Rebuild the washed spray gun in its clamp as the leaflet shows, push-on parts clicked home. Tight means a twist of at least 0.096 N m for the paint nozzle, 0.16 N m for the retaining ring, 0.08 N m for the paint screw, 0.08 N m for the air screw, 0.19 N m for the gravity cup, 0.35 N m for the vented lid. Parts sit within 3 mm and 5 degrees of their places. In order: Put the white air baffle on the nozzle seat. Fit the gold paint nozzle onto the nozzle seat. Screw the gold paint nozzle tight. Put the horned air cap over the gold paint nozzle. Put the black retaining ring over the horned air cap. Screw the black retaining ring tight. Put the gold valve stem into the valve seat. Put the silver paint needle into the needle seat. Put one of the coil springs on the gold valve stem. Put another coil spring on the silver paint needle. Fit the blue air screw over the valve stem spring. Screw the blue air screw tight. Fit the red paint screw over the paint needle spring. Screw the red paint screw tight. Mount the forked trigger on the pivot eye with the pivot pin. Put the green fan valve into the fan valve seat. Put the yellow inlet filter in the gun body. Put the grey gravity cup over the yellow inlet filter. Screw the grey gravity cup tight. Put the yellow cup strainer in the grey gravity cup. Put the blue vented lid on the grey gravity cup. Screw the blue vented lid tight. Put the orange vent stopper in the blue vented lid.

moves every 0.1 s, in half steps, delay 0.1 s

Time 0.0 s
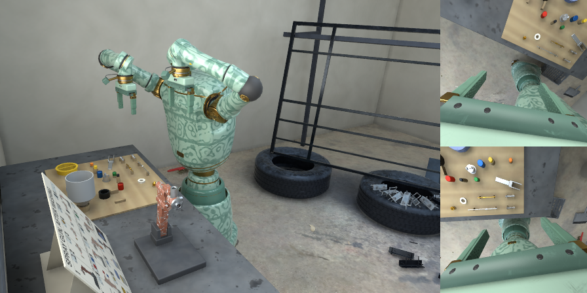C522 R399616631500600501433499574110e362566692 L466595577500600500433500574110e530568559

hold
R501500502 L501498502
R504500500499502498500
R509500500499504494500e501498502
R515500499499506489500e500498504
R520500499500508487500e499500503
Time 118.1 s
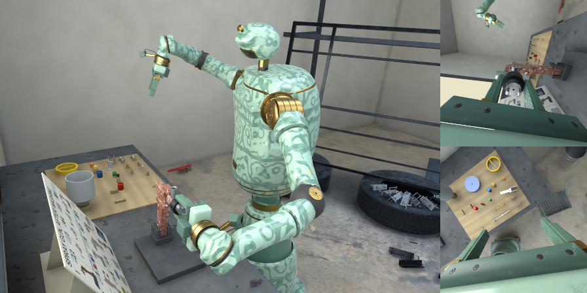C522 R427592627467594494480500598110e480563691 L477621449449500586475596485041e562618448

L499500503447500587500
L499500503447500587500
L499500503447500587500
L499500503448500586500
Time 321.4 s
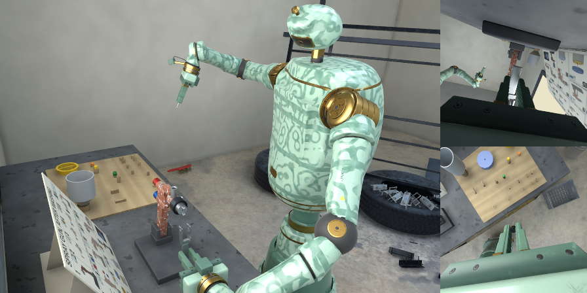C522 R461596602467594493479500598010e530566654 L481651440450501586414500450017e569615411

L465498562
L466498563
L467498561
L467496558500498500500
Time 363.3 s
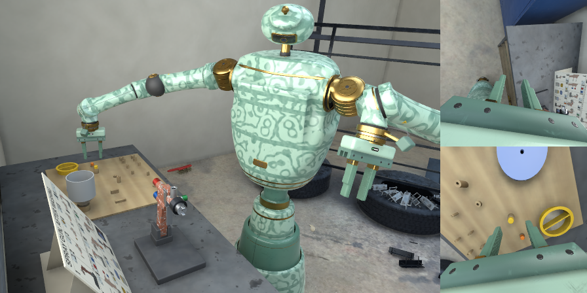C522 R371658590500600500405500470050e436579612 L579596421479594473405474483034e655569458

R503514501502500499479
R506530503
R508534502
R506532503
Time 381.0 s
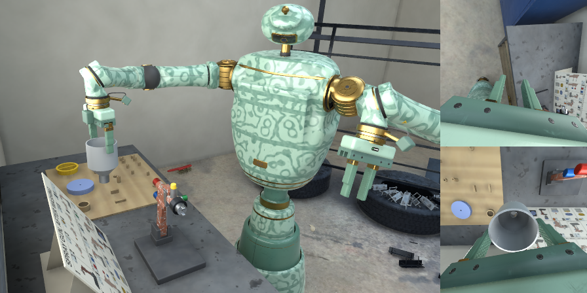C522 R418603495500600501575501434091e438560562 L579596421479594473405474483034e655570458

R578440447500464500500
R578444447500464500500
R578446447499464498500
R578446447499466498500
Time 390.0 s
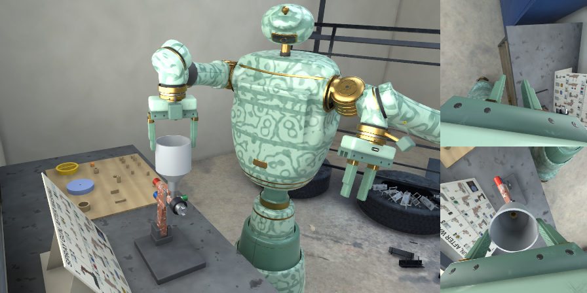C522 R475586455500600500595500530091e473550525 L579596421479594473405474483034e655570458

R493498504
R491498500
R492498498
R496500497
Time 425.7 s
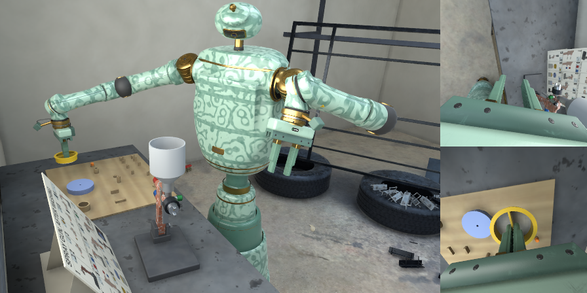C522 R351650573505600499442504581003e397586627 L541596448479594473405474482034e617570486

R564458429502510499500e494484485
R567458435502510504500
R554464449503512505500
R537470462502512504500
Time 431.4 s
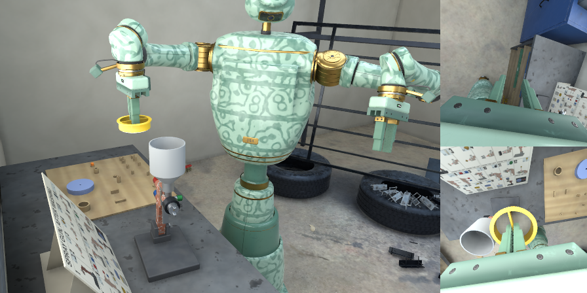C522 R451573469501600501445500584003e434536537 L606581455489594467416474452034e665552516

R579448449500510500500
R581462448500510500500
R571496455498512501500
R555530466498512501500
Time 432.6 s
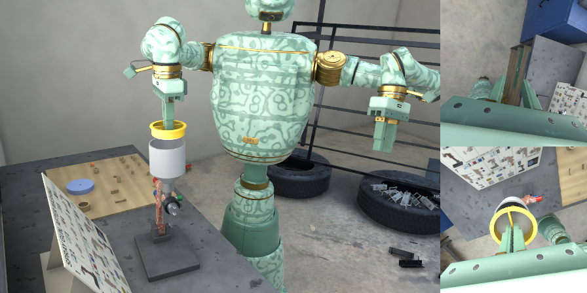C522 R471575455500600501459499591003e455534524 L607581455489594467416473452034e665552516

R496526497498500501500
R500516500
R501512502
R498512501
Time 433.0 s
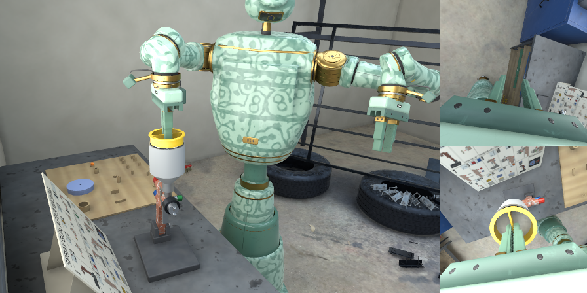C522 R471580455500600500458500591003e454537524 L607581455489594467416473452034e665552516

hold
hold
R501498502
hold
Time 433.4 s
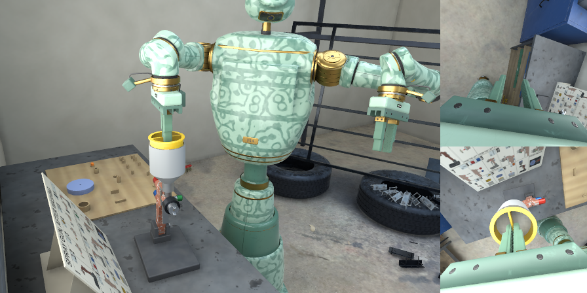C522 R471581455500600500459500591003e454537524 L607581455489594467416473452034e665552516

hold
hold
R498508501
R500516500
R501508502
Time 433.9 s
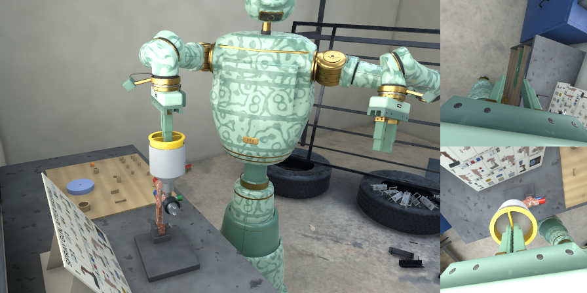C522 R471583455500600500459500591003e454539524 L607581455489594467416473452034e665552516

R501498502
hold
hold
R500498500
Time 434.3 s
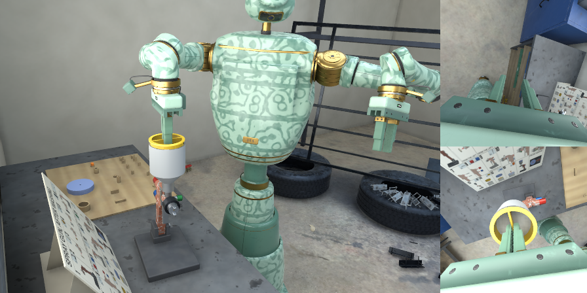C522 R471583455500600500459500591003e454538524 L607581455489594467416473452034e665552516

hold
hold
R499502503
R499506503
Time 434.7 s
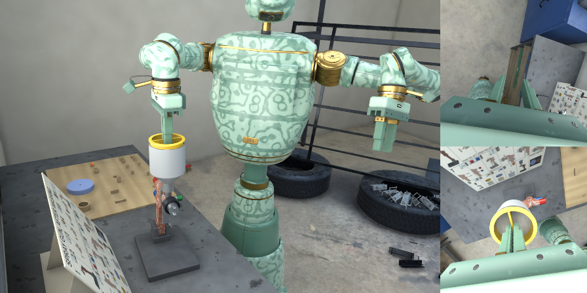C522 R471583455500600500458500591003e454539524 L607581455489594467416473452034e665552516

R500512500
R500514500e501518497
R501508502e499516498
Re499504498
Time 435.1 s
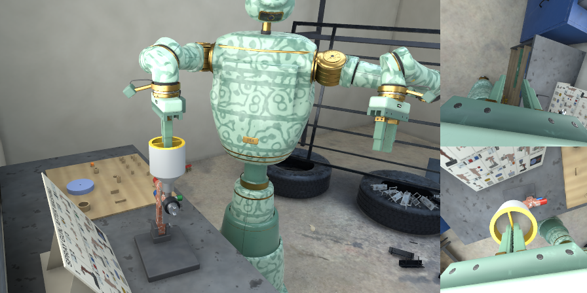C522 R471585455500600500459500591003e454541524 L607581455489594467416473452034e665552516

hold
hold
R500502500499500498519
R500498500
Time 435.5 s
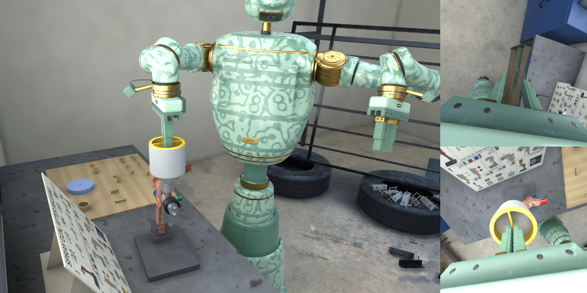C522 R471585455500600500459500591008e454541524 L607581455489594467416473452034e665552516

R498490501
R498478501
R499470503
R501468502
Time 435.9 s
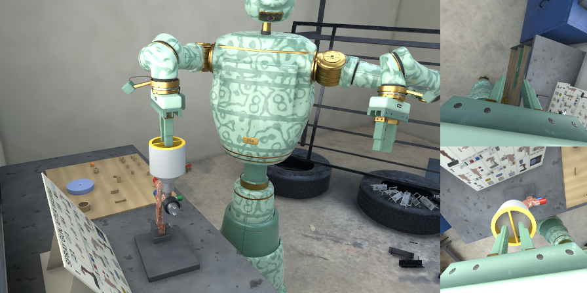C522 R471581455501600500459500591022e454539524 L607581455489594467416473452034e665552516

R501478502
hold
hold
hold
R487464514500490500540
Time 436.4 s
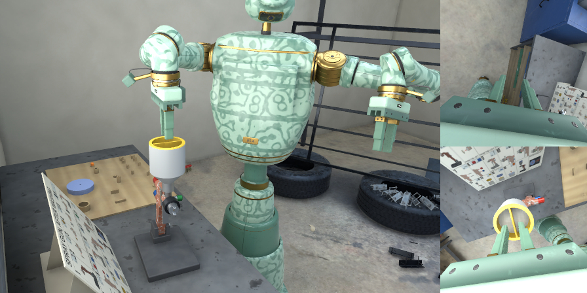C522 R471579455501600500459500591022e454537524 L607581455489594467416473452034e665552516

R472434528500480500540
R449450550500476500540
R430484569500476500540
R420512576500476500540
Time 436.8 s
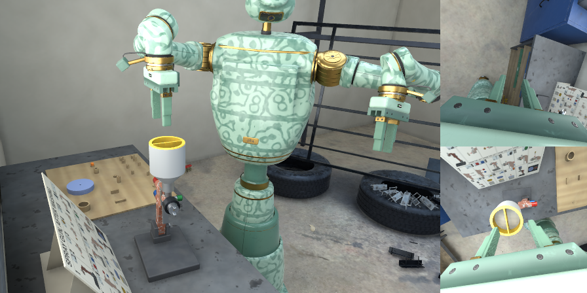C522 R463569462500600499446501584077e441534532 L607581455489594467416473452034e665552516

R421530574501476502519
R427540571503476501500
R429548572503476501500
R428552570502476499500
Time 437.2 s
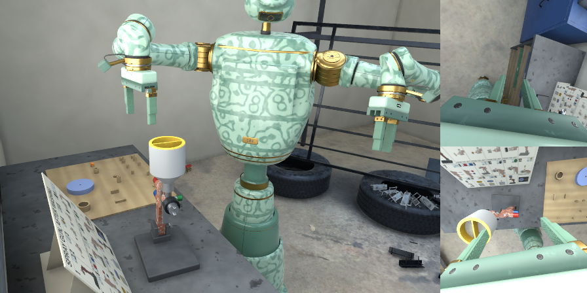C522 R447576478500600499432500573110e423541547 L607581455489594467416473452034e665552516

R428554570502476499500e449548570
R431556566503476501500e457548573
R433558565501478502500e464548573
R433560565501478502500
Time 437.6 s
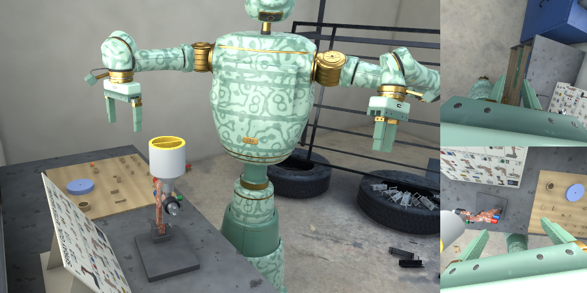C522 R431588493500600500419500559110e413552564 L606581455489594467416473452034e665552516

R435560564501476502500
R435562564500476500500
R434564563500478500500
R435564562501478502500
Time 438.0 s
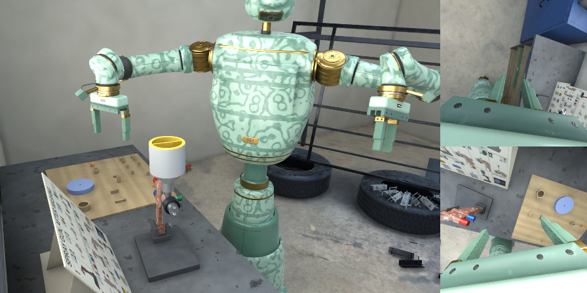C522 R417602507500600500410501544110e409559581 L606581455489594467416473452034e665551516

R437564561501476502500
R437564561501476502500
R439564560500476500500
R439566560500476500500
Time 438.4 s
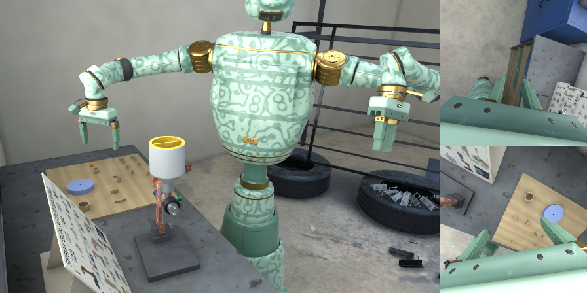C522 R403617520500600500404500527110e408561594 L607581455489594467416473452034e665551516

R439568560499478503500
R438570558499478503500
R440570557501476502500
R441570556501476502500
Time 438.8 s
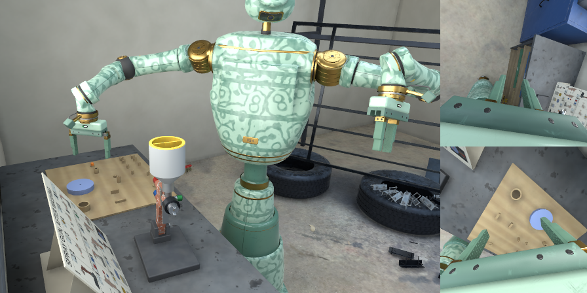C522 R390632533500600500400500510110e408561602 L607581455489594467416473452034e665551516

R441572556498476501500
R443574555498476501500
R446574551501476502500
R450572547501478502500
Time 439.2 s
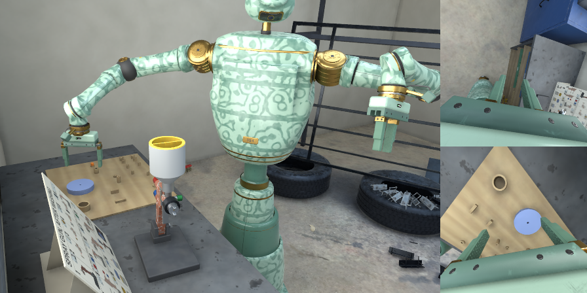C522 R377649546500600500400500492110e409565604 L607581455489594467416473452034e665551516

R458564540501478502500
R470550529499476503500
R481538519498478501500
R491520509500488500500
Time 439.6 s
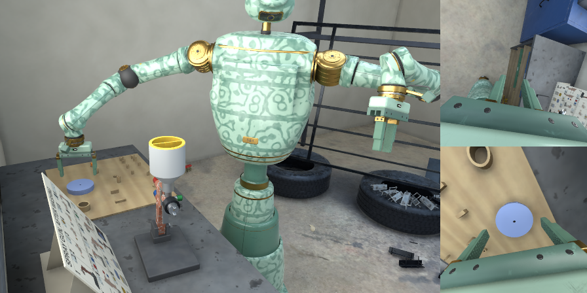C522 R369661554500600500403500474110e411572601 L606581455489594467416473452034e665551516

R499506503
R502500499
hold
hold
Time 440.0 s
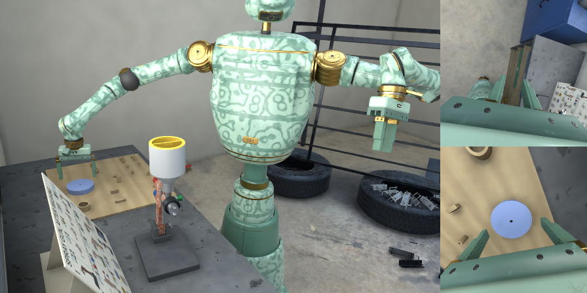C522 R368663554500600500404500471110e411572601 L606581455489594467416473452034e665551516

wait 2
R502498499
hold
R500500500
hold
R500500500500498500500
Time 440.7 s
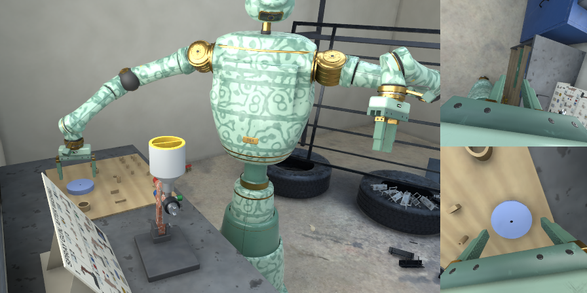C522 R368663554500600500404500471110e411572601 L606581455489594467416473452034e665551516

R503514501
R506540503502500499500
R506550503502500499500
R504540503
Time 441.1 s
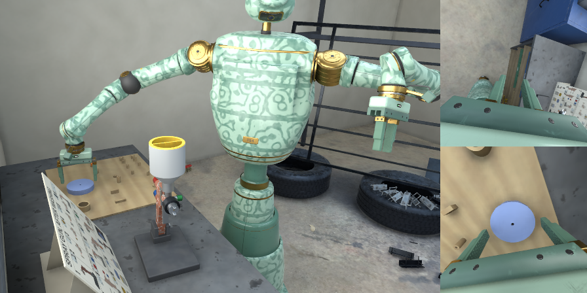C522 R369670555501600501405501470110e413577598 L607581455489594467416473452034e665551516

R501526502
R500518500
R500510500500500500500
R500504500
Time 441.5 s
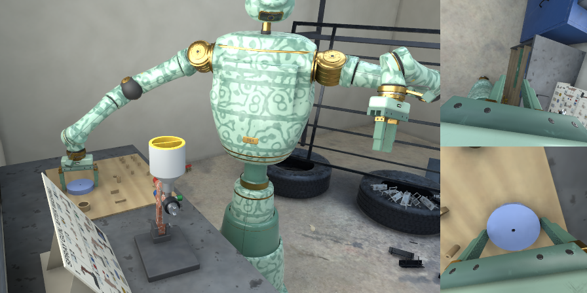C522 R369675555501600501405501470110e414581595 L607581455489594467416473452034e665551516

hold
hold
R500498500500500500460
R500498500500500500460
R500500500500500500460
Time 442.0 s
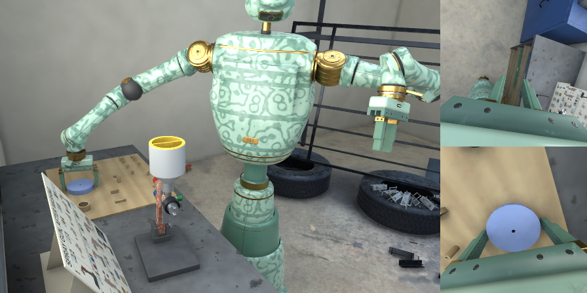C522 R369675555501600501405501470100e414581595 L607581455489594467416473452034e665551516

R501500502500500500490
R501500502500500500490
R500500500500500500490
hold
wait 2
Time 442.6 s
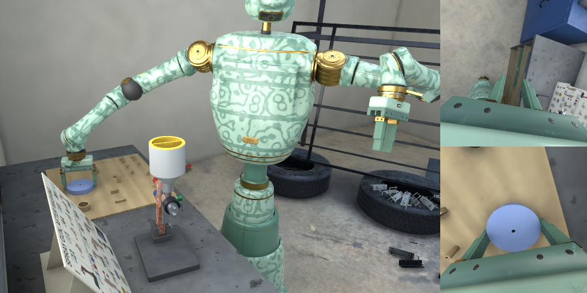C522 R369675555501600501405501470100e414581595 L607581455489594467416473452034e665551516

hold
R501492502
R501482502
R498470501
R500464500500492500500
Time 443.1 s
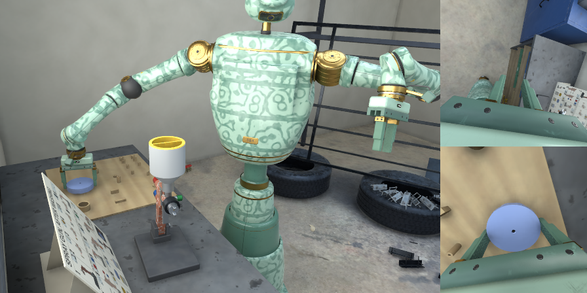C522 R369671555501600501405501470100e413578597 L606581455489594467416473452034e665551516

R500476500500454500500
R500492500499414498500
R502498499499396498500
R501500502500392500500
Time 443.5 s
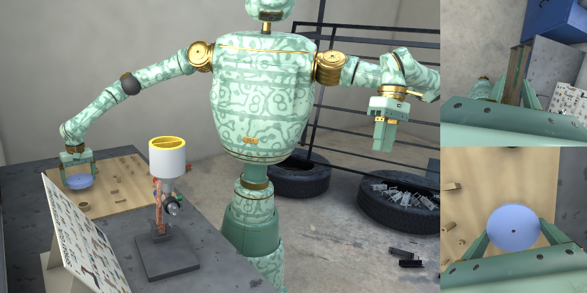C522 R369668555501600501434501425100e412577599 L606581455489594467416473452034e665551516

R500500500501394502500
R503494496501398502500
R515462485500422500500
R531430472499448498500
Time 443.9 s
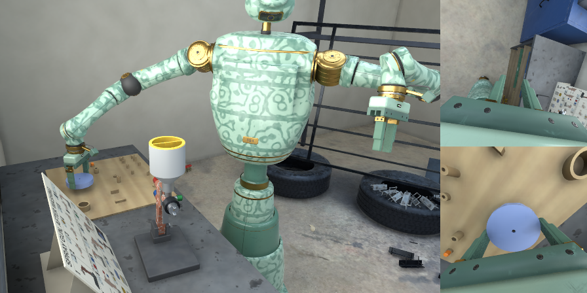C522 R371665553500600501501501400100e412575601 L606581455489594467416473452034e665552516

R541414462499462498500
R549412456500464500500
R553414451500464500500
R556418448499464498500
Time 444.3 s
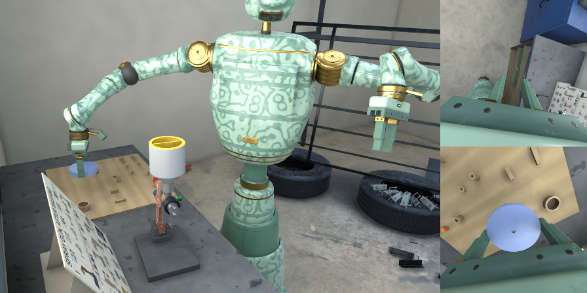C522 R381646544499600501530501405100e409565605 L607581455489594467416473452034e665551516

R556420448501464497500
R558422447501464497500
R560424443499464498500e496494471
R562424442499464498500e496496463
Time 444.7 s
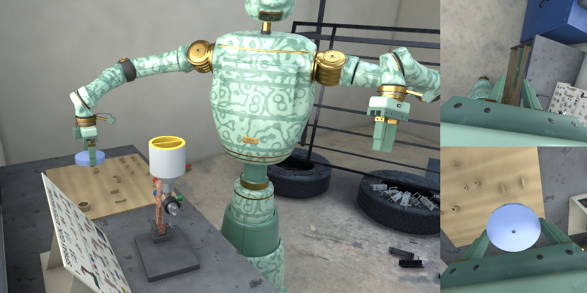C522 R393630532500600500556500417100e408563602 L606581455489594467416473452034e665552516

R562426442502464499500
R562428442500464500500
R563432439499462498500
R563432439501462497500
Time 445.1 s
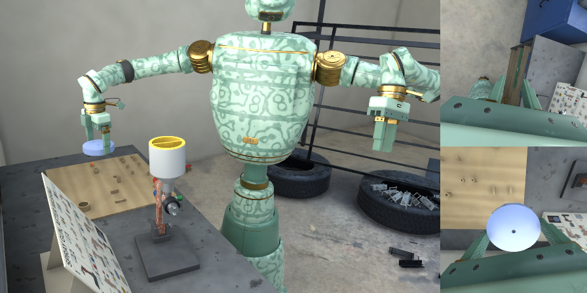C522 R406614519500600500577500437100e408564591 L606581455489594467416473452034e665552516

R566434440500464500500
R566434440500464500500
R565436438500464500500
R566438437500464500500
